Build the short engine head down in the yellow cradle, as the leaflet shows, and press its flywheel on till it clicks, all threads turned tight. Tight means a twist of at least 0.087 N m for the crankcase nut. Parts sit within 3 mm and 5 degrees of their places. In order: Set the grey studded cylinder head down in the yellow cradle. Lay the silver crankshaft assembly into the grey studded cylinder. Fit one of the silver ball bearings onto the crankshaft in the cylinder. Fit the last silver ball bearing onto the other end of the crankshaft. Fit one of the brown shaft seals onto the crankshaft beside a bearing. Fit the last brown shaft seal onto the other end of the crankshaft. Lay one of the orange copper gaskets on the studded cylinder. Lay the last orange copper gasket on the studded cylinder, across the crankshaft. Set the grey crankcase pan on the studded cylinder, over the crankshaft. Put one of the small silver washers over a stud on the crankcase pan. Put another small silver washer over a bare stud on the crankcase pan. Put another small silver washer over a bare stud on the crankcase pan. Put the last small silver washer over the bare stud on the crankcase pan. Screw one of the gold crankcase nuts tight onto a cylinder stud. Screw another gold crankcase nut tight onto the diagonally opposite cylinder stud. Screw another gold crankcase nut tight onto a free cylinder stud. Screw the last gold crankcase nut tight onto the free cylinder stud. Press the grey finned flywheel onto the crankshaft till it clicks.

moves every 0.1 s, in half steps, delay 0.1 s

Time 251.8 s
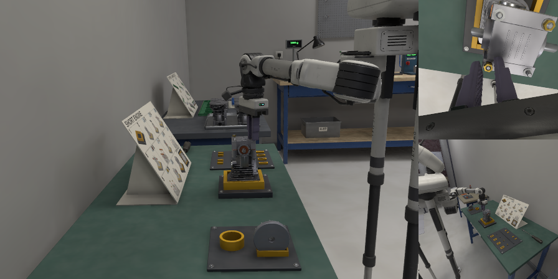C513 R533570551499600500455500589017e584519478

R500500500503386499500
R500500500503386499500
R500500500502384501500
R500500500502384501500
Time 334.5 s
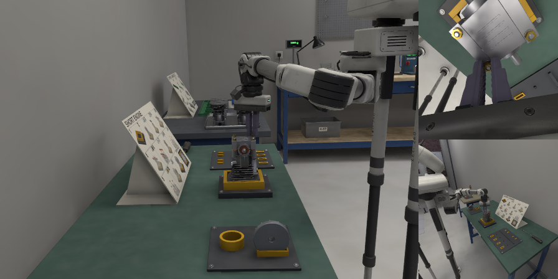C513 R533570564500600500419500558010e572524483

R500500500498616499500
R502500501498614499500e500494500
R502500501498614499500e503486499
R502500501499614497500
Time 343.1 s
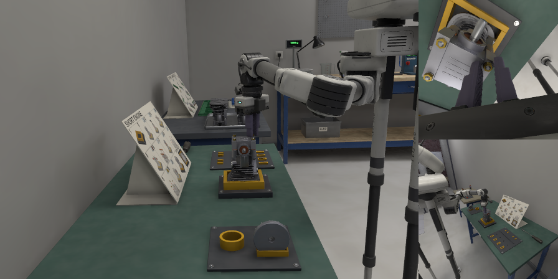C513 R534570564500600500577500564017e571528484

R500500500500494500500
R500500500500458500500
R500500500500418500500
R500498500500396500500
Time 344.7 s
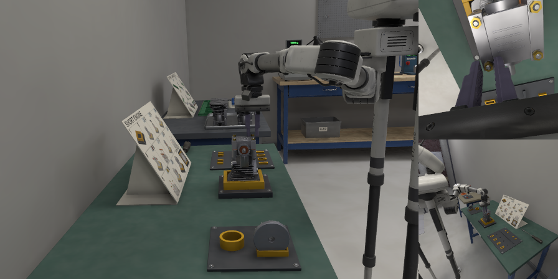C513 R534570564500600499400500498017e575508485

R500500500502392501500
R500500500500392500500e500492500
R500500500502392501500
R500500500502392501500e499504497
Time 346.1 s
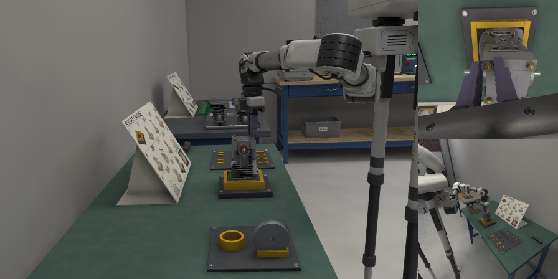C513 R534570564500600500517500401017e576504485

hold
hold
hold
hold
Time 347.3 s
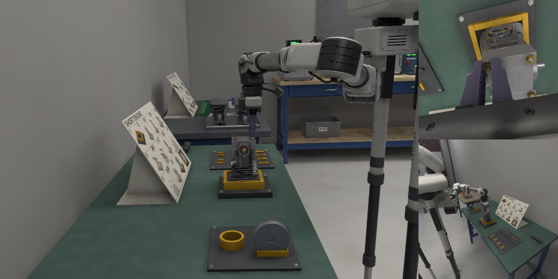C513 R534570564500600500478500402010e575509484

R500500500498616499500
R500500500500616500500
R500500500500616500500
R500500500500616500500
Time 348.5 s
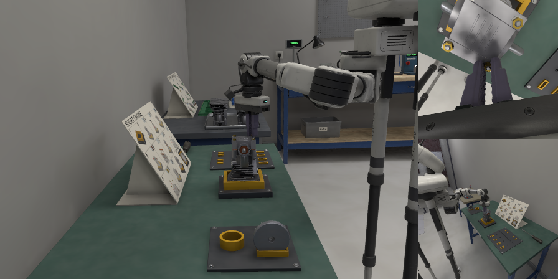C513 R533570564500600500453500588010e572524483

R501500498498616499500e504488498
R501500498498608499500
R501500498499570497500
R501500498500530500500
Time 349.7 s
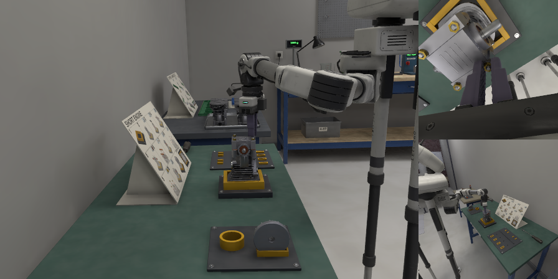C513 R533570564500600500549500587010e571525484

R501500498498542499500
R501500498498542499500
R501500498498540499500
R501500498500526500500
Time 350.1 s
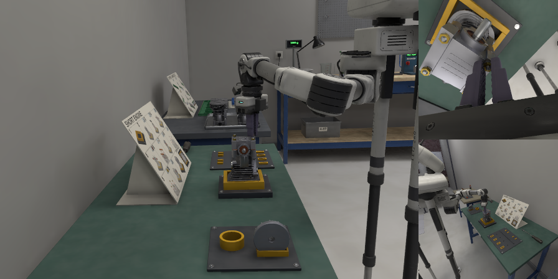C513 R534570564500600500575500566010e571528484

R501500498500512500500
R501500498500502500505
hold
hold
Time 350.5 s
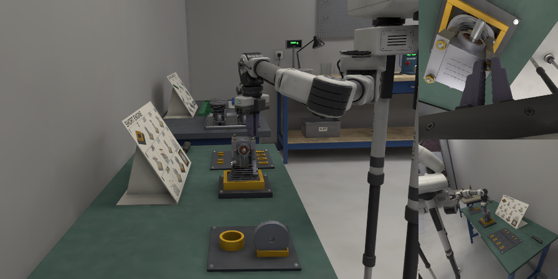C513 R534570564500600500580500560010e571528484

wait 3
R501500498500500500510
R501500498500500500506
hold
hold
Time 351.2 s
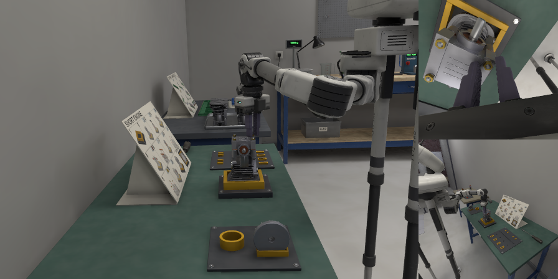C513 R534570564500600500580500560020e571528483

R499500502500480500500
R499500502500442500500
R500500500500412500500
R500500500500402500500
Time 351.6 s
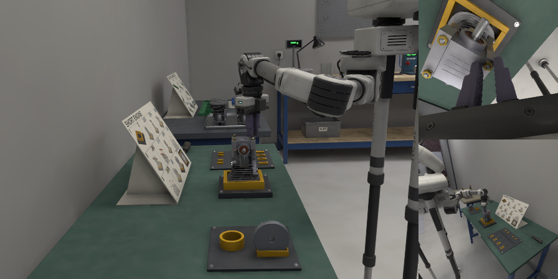C513 R534570564500600500569500572016e571527484

R500500500500400500500
R500498500500400500500
R500498500500400500500
R500498500502400501500
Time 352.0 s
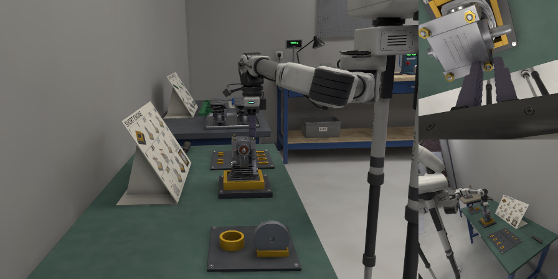C513 R534570564500600499506501600016e572522483

R500500500502400501500
R500500500502402501500
R500500500500402500500
R500500500500400500500
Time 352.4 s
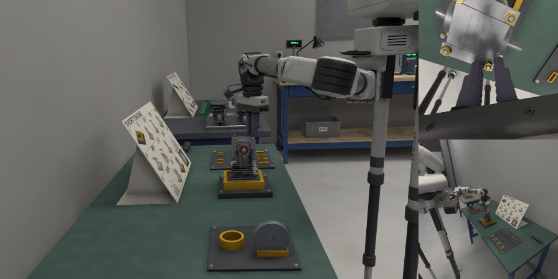C513 R534570564500600500441500581016e573516483

R500500500500420500500
R500500500502458501500
hold
hold
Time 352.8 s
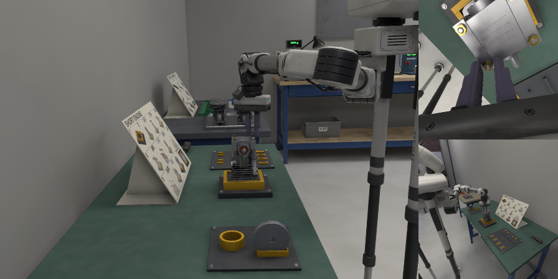C513 R534570564500600500408500539016e575511484

R500500500500502500495
hold
R500500500500500500500
hold
hold
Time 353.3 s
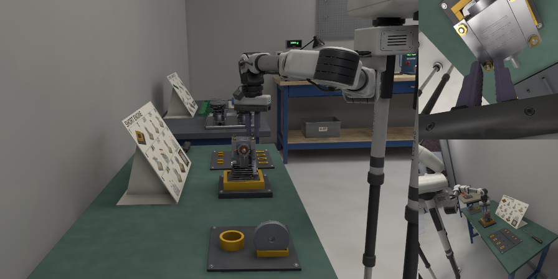C513 R534570564500600500408500539012e575512484

R500500500500500500497
hold
R500500500500500500497
R500500500500510500500
R500500500500526500500
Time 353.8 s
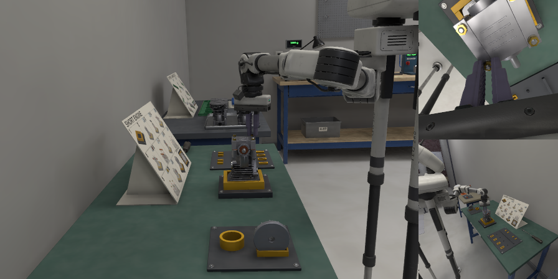C513 R534570564500600500408500539010e575512484

R500500500500528500500
R500500500500518500505
hold
hold
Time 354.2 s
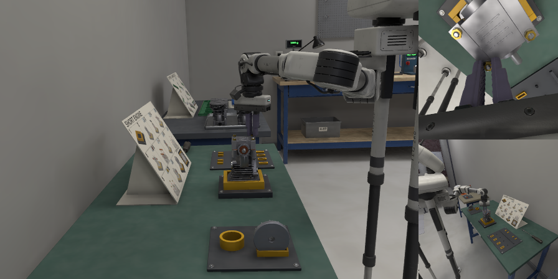C513 R534570564500600500415500553010e574513484

hold
hold
hold
R500500500500500500510
R500500500500500500507
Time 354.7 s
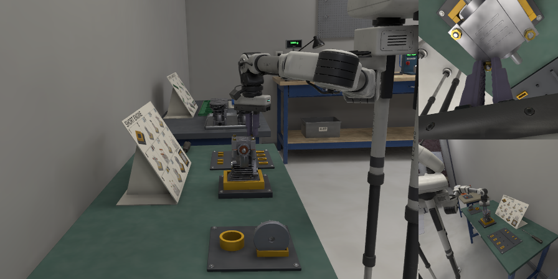C513 R534570564500600500415500553017e574513484

hold
hold
R500492500
R500480500
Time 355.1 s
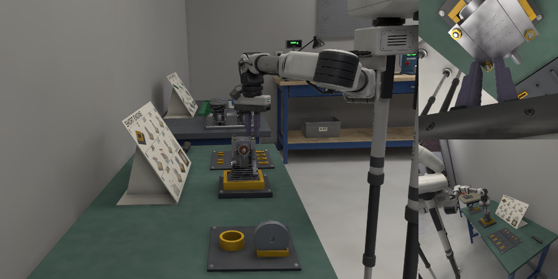C513 R534570564500600500415500553017e574513484

R500466490500492500540
R501454474500476500540
R501462450500454500540
R500484422500430500540
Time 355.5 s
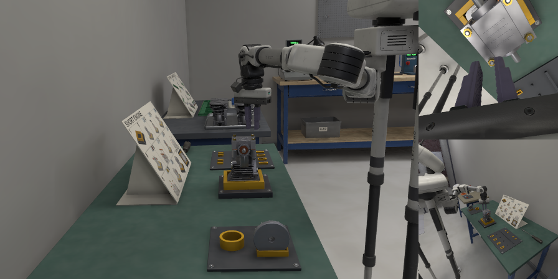C513 R534562561500600500410500543017e577510483

R500506405500414500540
R500514398500408500540
R500516398500408500540
R500516398500408500537
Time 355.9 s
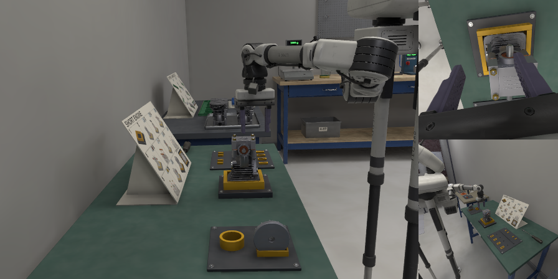C513 R534563539500600500403500477078e597507476

R500518398500408500500
R499520400500408500500
R499522400499408502500
R500522398499408502500
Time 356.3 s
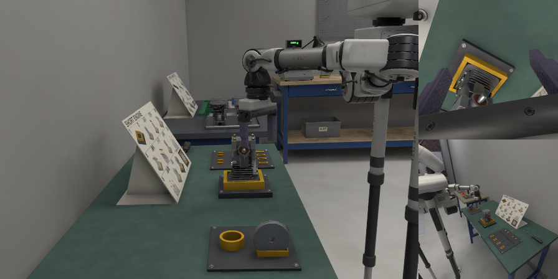C513 R534567522500600500430501428100e608506474

R500522398499408502500
R500522398500410500500
R499522400500410500500
R499522400500408500500
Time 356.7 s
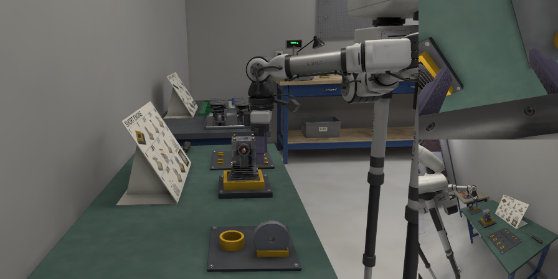C513 R534572501500600500488500401100e618506473

R499522400499408502500
R500524398499408502500
R500524398499408502500
R499522400499408502500
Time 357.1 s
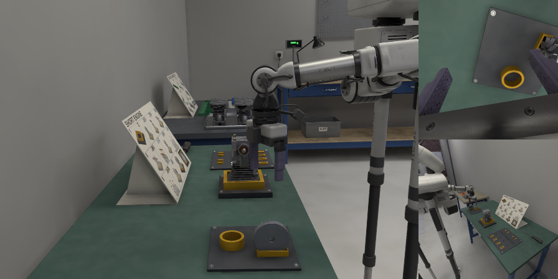C513 R533576480500600500551500414100e622506473

R499522400499410502500
R500522401500410500500
R500526405500414500500
R499534417500424500500
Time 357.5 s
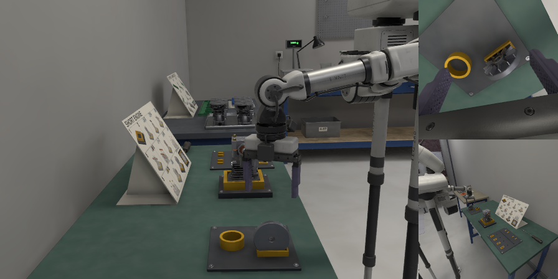C513 R534581460500600500592500461100e622507473

R499538441497446501500
R500536471497472501500
R498524492
R500512500
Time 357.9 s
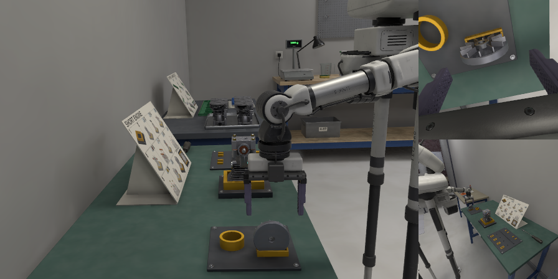C513 R533588450500600500600500493100e619511472

hold
hold
R500500500
R500502500500500500494
R497510501
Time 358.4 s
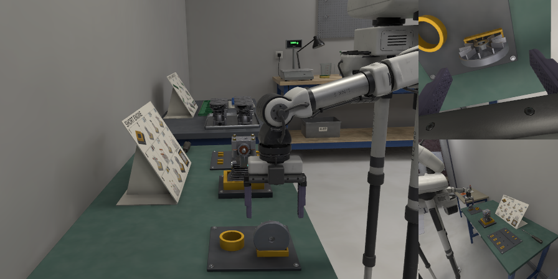C513 R533589450500600499600500493100e619511472

R496522502502498501500
R493538503502496501500
R492550502500494500500
R492554502
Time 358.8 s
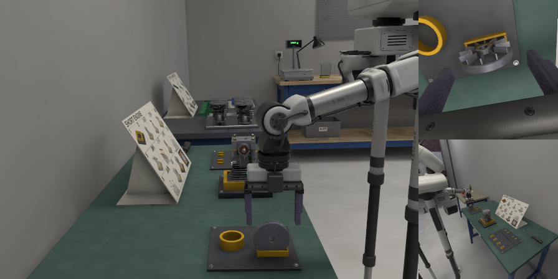C513 R532594450500600500600500495094e618514471

R496550499500498500500
R498538499
R500528500
R500516500
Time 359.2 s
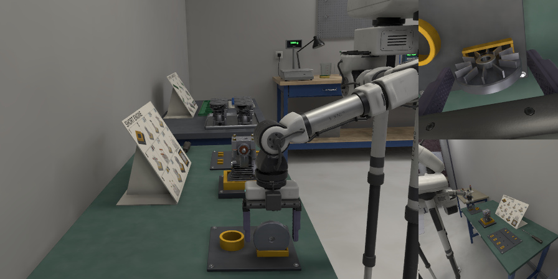C513 R532604450500600500600500496094e616519470

hold
hold
R500498500500500500460
R500500500500500500460
R500500500500500500460
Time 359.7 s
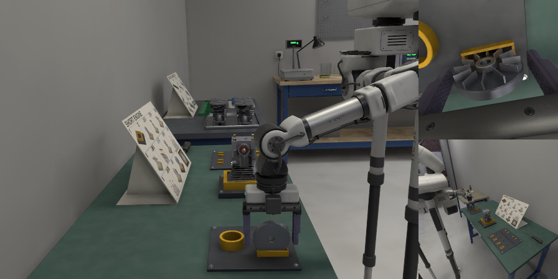C513 R532605450500600500600500496094e616520470

R500500500500500500460
R500500500500500500460
R500500500500500500490
R500500500500500500490
R500500500500500500490
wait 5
R500486500
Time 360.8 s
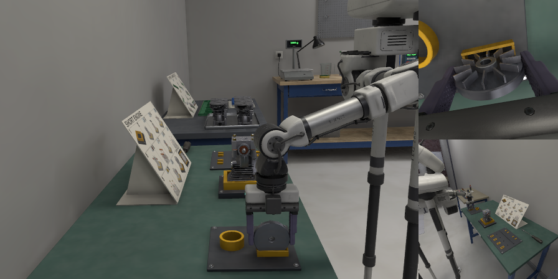C513 R532605450500600500600500496079e616520470

R501470503
R500444517
R498426538
R497428568
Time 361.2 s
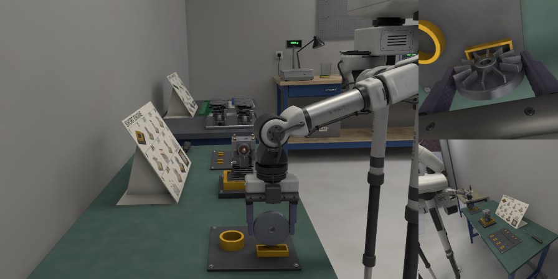C513 R532596454500600500600500496079e617514471

R496440594
R497450610
R496450611503502499500
R496452611e501480506
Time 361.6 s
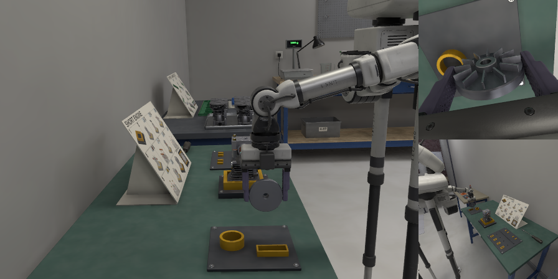C513 R531586471500600499600500496079e619506473

R496452611e499494502
R497450610e492496502
R497450610e481504499
R496450611500502500500e473500501
